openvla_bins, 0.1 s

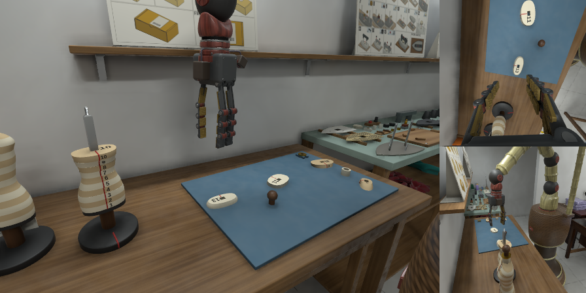R -17 -30 545, -3 94 35, 69 28 -67, 68. Camera 355, 1 -94 -34

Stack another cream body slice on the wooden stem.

146 135 140 129 125 127 131
